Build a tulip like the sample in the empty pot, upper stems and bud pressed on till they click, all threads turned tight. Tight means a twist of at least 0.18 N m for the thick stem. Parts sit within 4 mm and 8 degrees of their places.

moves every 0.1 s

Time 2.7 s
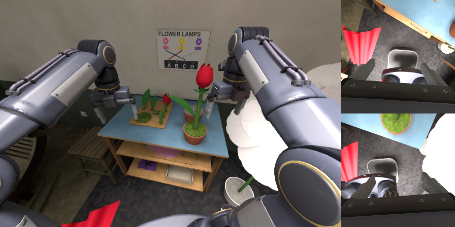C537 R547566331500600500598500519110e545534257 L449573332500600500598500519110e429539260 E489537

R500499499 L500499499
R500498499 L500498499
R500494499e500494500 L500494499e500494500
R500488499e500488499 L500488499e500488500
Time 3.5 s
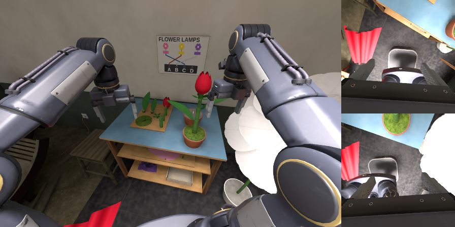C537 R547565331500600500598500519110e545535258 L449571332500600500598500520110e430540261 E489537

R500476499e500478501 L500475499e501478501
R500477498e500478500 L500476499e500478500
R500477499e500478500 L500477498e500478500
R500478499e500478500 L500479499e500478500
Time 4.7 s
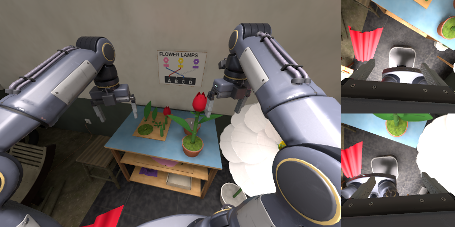C537 R547565331500600500598500519110e545535258 L449571332500600500598500519110e430540261 E489537

R500477498e500478500 L500477499e500478500
R500479498e500478499 L500479499e499479500
R500484499e500479498 L500484499e498478499
R500490499e501484498 L500490499e499484498
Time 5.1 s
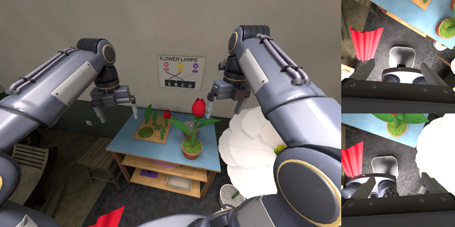C537 R547566331500600500598500519110e545535257 L449573332500600500598500519110e429540261 E489537

hold
hold
hold
hold
hold
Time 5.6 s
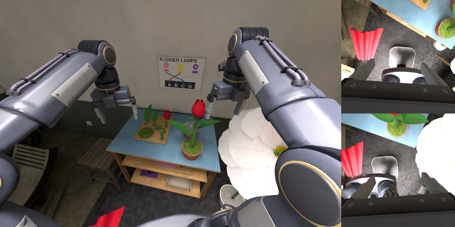C537 R547566331500600500598500519110e545534257 L449573332500600500598500519110e429539260 E489537

B503501503
B512502510
B524504520
B536507531
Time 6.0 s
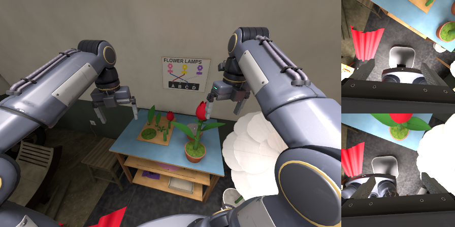C537 R547566331500600500598500519110e546534256 L449573332500600500598500519110e430539260 E489537

R498500503 B545510539
B554512546
B560513552
B565514557
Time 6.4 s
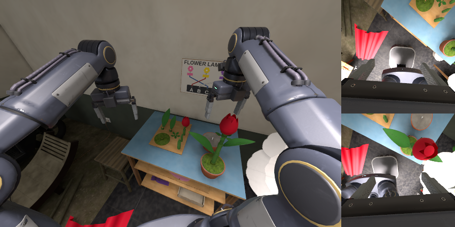C537 R547566331500600500598500519110e547534253 L449573332500600500598500519110e431539259 E489537

B567515559
B567515558
B564515555
B559513551
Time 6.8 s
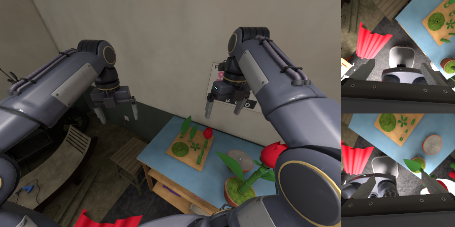C538 R547566331500600500598500519110e547534253 L449573332500600500598500520110e431539258 E489537

B550511544
B542509538
B531507527
B520504517
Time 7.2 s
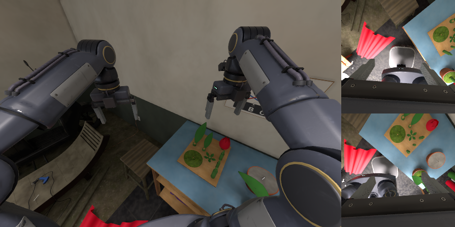C538 R547566330500600500598500519110e546534255 L449573332500600500598500519110e430539259 E489537

hold
hold
hold
hold
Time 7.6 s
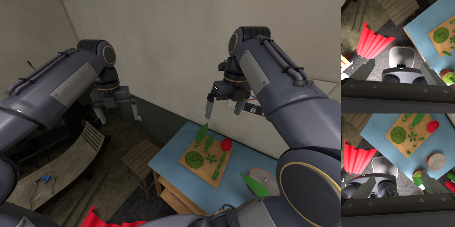C537 R547566331500600500598500519110e545534257 L449573332500600500598500519110e429539260 E489537

hold
L499500500
hold
hold
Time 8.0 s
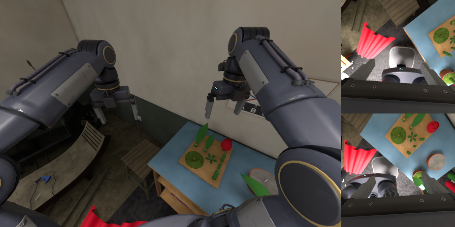C537 R547566331500600500598500519110e545534257 L449573332500600500598500519110e429539260 E489537

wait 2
E497501
E480505
E449513
E414521
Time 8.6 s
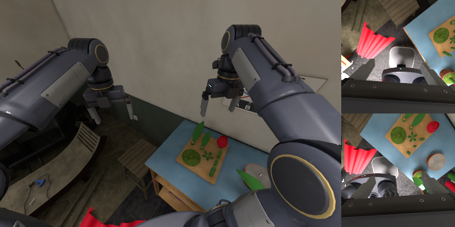C539 R539566334500600500597500526110e543533261 L442572328500600500596500526110e427538256 E485538

E387528
E374531
E379530
E402525
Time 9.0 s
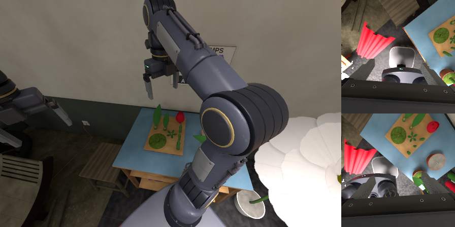C545 R484563342500600500573500568110e521530279 L400569292500600500573500568110e421535220 E457545

E439516
hold
hold
hold
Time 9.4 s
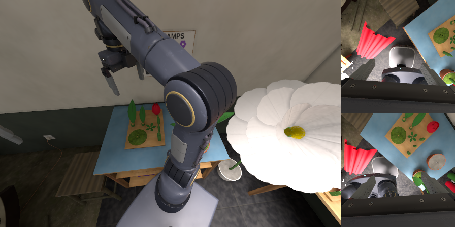C548 R460562338500600500558500582110e510529283 L388568271500600500558500582110e424534205 E445548

hold
hold
hold
R497508502500501500460
R493519506500501500460
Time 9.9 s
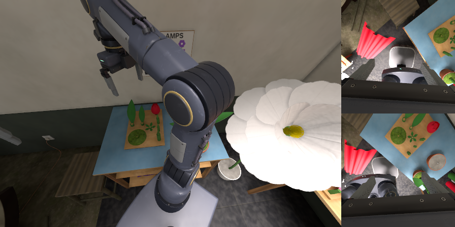C548 R459564338500600500558500581110e509529283 L388568270500600500557500582110e424534205 E445548

R489533510500502500460
R488544511500502500500
R487550512500503501500
R487552512501503501460
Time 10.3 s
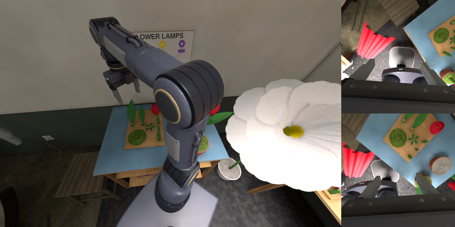C549 R453583343500600499561500579076e506529284 L388568270500600500557500582110e424534205 E445548

R487553512501503501473
R488552511e474503503
R488553511500502501500
R488553511500503500500
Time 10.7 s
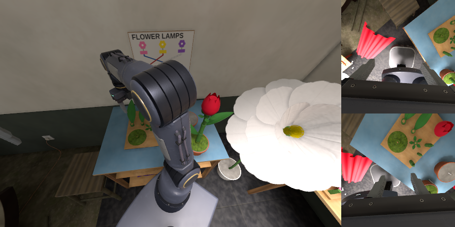C548 R448605348500600499563500577056e496530286 L388568270500600500557500582110e424534205 E445548

R488553511501503500500
R488552510501503501500
R489553510501503501500
R489554510500503501500e462515514
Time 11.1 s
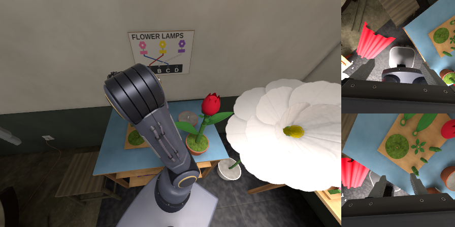C549 R443627353501600500567500575056e482534291 L388568270500600500557500582110e424534205 E445548

R489554510e461518516
R490554509501502501500
R490553509501503501500
R491553508
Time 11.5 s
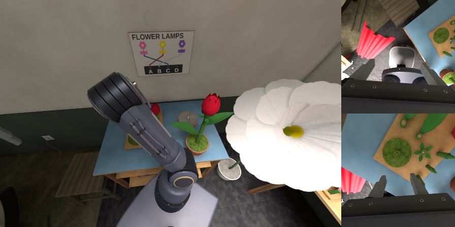C549 R439650357500600500569500572056e467543299 L388568270500600500557500582110e424534205 E445548

R491555508500503500500
R492553507500503500500e470531521
R493554506500503501500
R494550504501502501500
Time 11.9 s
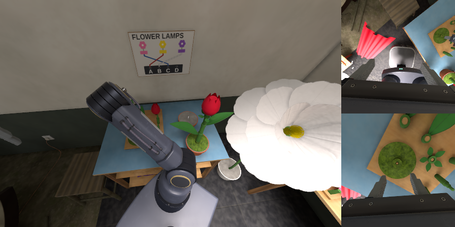C549 R436673360500600500572500569056e455555308 L388568270500600500557500582110e424534205 E445548

R497543502501502500500
R499531501
R500516501500501501500
hold
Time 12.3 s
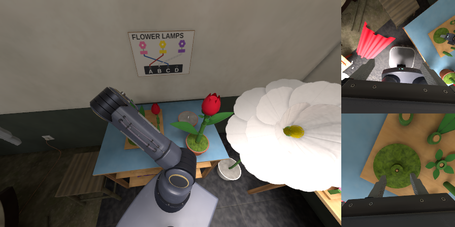C549 R435684360500600500573500568056e450564314 L388568270500600500557500582110e424534205 E445548

hold
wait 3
R501499499
R501498499
hold
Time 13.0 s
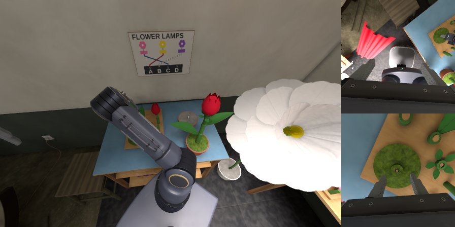C549 R435684360500600500573500568056e450563314 L388568270500600500557500582110e424534205 E445548

hold
hold
R498510500
R495521501
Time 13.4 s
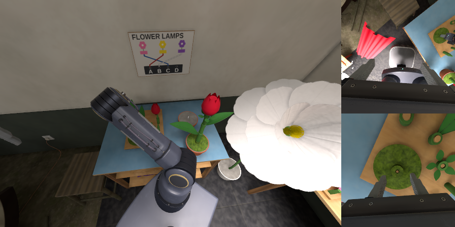C549 R434687360500600500573500568056e450564315 L388568270500600500557500582110e424534205 E445548

R497527501
R499524501
R501515499
hold
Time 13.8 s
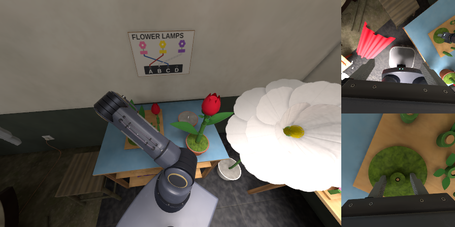C549 R434695361500600500573500568056e447571319 L388568270500600500557500582110e424534205 E445548

hold
R500499499501500500469
R500499500
R500499500500500500500
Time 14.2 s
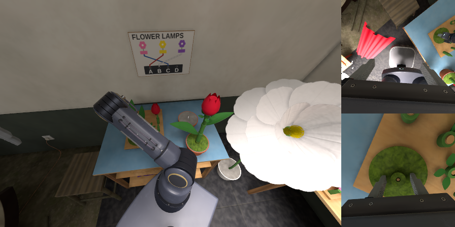C549 R434695361500600501573500568053e447571318 L388568270500600500557500582110e424534205 E445548

R501499500
hold
hold
R500498499
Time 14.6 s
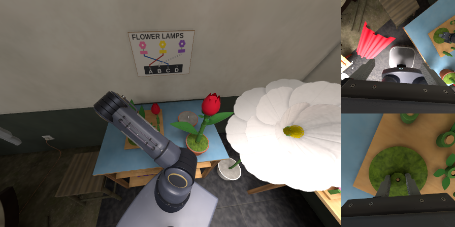C549 R434695361500600500573500568035e447571318 L388568270500600500557500582110e424534205 E445548

R500493499e498498495
R501487499
R501481499
R501479500
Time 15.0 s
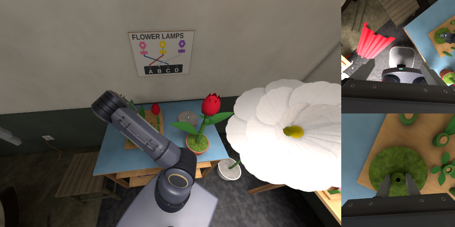C549 R434690360500600500573500568035e447568316 L388568270500600500557500582110e424534205 E445548

R500485500
hold
hold
R501500499
R502498499
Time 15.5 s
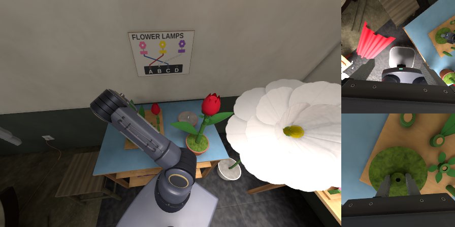C549 R434687361500600500573500568035e448566315 L388568270500600500557500582110e424534205 E445548

R503487500500503500500
R507475502500506500500
R517465505500509500500
R528461508500511500500
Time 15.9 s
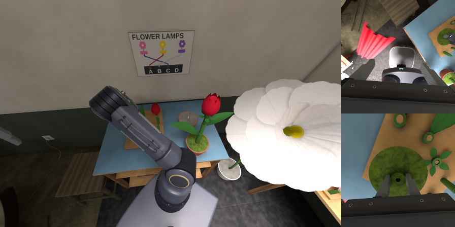C549 R437679362500600500578500562035e452560312 L388568270500600500557500582110e424534205 E445548

R537463512500512500500e521478496
R542468514500512500500
R546474516500513500500
R548477517500513500500
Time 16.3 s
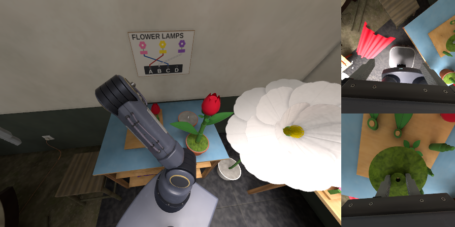C549 R453665368499600501588500547035e462551312 L388568270500600500557500582110e424534205 E445548

R550481516500513499500
R550483516500512499500
R551486516500512500500e518495511
R551487518500513500500e518497513
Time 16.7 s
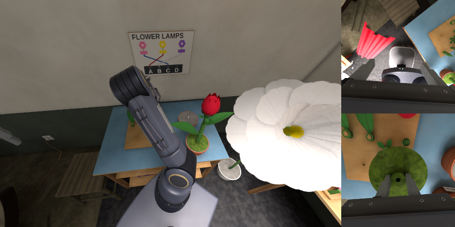C549 R474658375500600500595500531035e471547316 L388568270500600500557500582110e424534205 E445548

R552489518500513500500e518499515
R552491518500513499500
R552493517500513500500
R552494517500512500500
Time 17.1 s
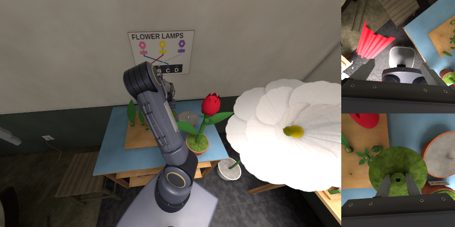C549 R495654382500600500599500512035e479547323 L388568270500600500557500582110e424534205 E445548

R554496518500512500500
R552499517501512499500
R553502518501513499500e514515526
R551505517501513500500e514519528
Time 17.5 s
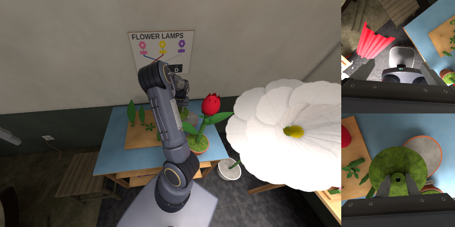C549 R517654390500600500600500494035e487551333 L388568270500600500557500582110e424534205 E445548

R547512515500512500500
R540518513500511500500
R526521508500508500500
R512520503501505500500
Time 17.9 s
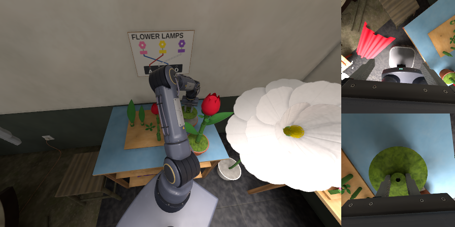C549 R533661395500600499598500479035e492560343 L388568270500600500557500582110e423534204 E445548

R503513500
R500504498
hold
hold
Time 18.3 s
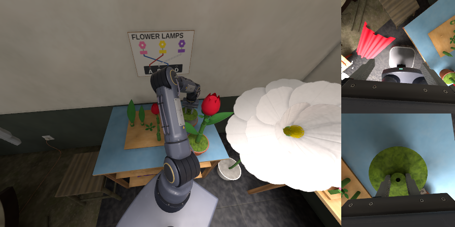C549 R534665396500600500597500477035e493562345 L388568270500600500557500582110e424534205 E445548

hold
hold
R501499495
R501499492
R501499493
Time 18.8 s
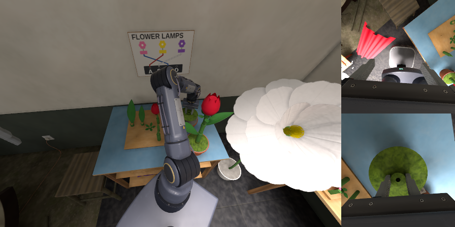C549 R534665394500600500597500477035e493561344 L388568270500600500557500582110e424534205 E445548

hold
hold
hold
R500499497
R500499495
